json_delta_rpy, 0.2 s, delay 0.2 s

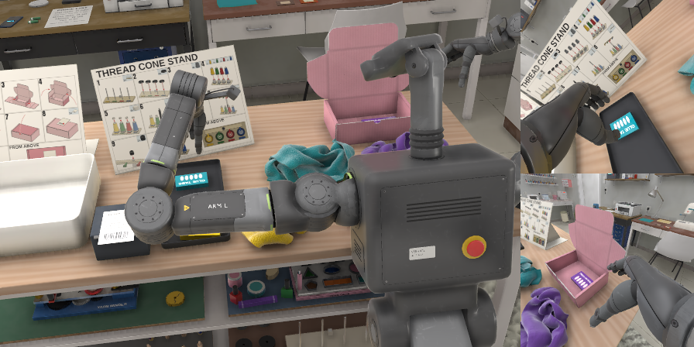R 610 -243 175, -15 56 -81, 89 43 14, 96, tips 15 -12 123, 21 104 125, 4 107 125, -13 107 122, -28 104 102. L 449 461 129, -1 6 -100, -100 -6 0, 59, tips 15 -10 124, 21 -84 125, 4 -84 125, -13 -84 121, -28 -87 109. Base. Camera -812 390 856, 83 -5 -56, -10 -99 -5

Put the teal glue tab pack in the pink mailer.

{"left": {"position": {"x": -1.6, "y": 3.3, "z": -22.2}}}
